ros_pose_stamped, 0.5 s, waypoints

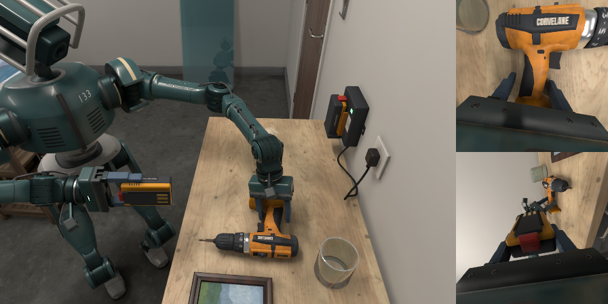R 460 38 188, 56 82 -12, -10 -8 -99, 72. L 647 319 31, 28 -6 -96, -82 -54 -20, 64. Camera 962 -82 695, -60 47 -65, 64 77 -3
right_pose: {position: {x: 0.4601, y: 0.0383, z: 0.1878}, orientation: {x: -0.712, y: 0.235, z: -0.185, w: 0.636}}
right_gripper: {position: 0.0718}
left_pose: {position: {x: 0.6475, y: 0.3188, z: 0.0307}, orientation: {x: -0.866, y: 0.479, z: -0.140, w: 0.040}}
left_gripper: {position: 0.0643}

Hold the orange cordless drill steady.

right_pose: {position: {x: 0.4598, y: 0.0383, z: 0.1880}, orientation: {x: -0.710, y: 0.234, z: -0.186, w: 0.637}}
right_gripper: {position: 0.0620}
left_pose: {position: {x: 0.6490, y: 0.3198, z: 0.0219}, orientation: {x: -0.865, y: 0.479, z: -0.141, w: 0.041}}
